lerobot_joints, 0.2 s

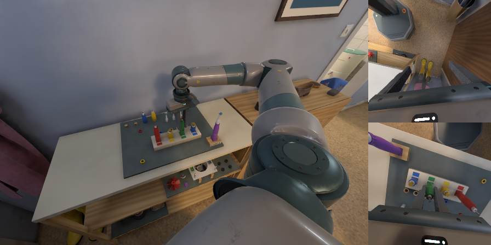R joints 82 71 -85 123 -94 89 -113, 473 -392 98, 0 -1 -100, 26 97 0, 25. L joints -17 118 16 113 114 -77 29, 470 479 257, 0 0 -100, 0 100 0, 128. Torso joints 710. Base. Head -44 44. Camera 113 -57 599, 51 -50 -70, -70 -72 0
{"right_j1.pos": 81.8, "right_j2.pos": 71.5, "right_j3.pos": -84.8, "right_j4.pos": 123.5, "right_j5.pos": -94.0, "right_j6.pos": 89.3, "right_j7.pos": -113.0, "right_grip.pos": 20, "left_j1.pos": -17.2, "left_j2.pos": 118.3, "left_j3.pos": 16.5, "left_j4.pos": 113.1, "left_j5.pos": 114.1, "left_j6.pos": -77.3, "left_j7.pos": 28.8, "left_grip.pos": 100, "t1.pos": 710.0, "forward.pos": 0.0, "left.pos": 0.0, "turn_left.pos": 0.0, "pan.pos": -44.1, "tilt.pos": 44.1}

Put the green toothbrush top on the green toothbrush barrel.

{"right_j1.pos": 82.9, "right_j2.pos": 71.7, "right_j3.pos": -86.0, "right_j4.pos": 123.7, "right_j5.pos": -93.8, "right_j6.pos": 88.7, "right_j7.pos": -78.0, "right_grip.pos": 0, "left_j1.pos": -17.1, "left_j2.pos": 118.3, "left_j3.pos": 16.5, "left_j4.pos": 113.0, "left_j5.pos": 114.3, "left_j6.pos": -77.4, "left_j7.pos": 28.7, "left_grip.pos": 100, "t1.pos": 708.2, "forward.pos": 0.0, "left.pos": 0.0, "turn_left.pos": 0.0, "pan.pos": -44.1, "tilt.pos": 44.1}
